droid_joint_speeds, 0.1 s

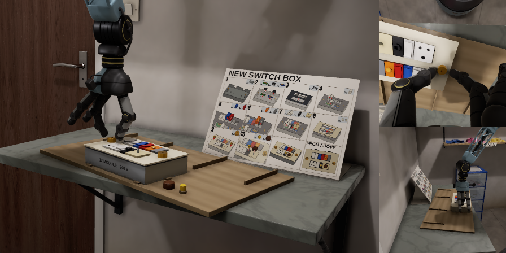R joints 44 41 32 112 -34 36 -78, 636 -192 97, 1 2 -100, 5 100 2, 31, tips 0 -28 176, 30 124 157, 0 26 178, -30 125 157. Torso joints 529. Camera -355 -970 374, 86 46 -20, 48 -88 4

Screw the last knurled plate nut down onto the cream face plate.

[0.28, 0.14, 0.40, 0.00, -0.44, 0.19, -1.50, 0.80, 0.000, 0.000, 0.000, 0.000, 0.000, 0.000, 0.000, 0.000, 0.000, 0.000, 0.000, 0.000, 0.000]
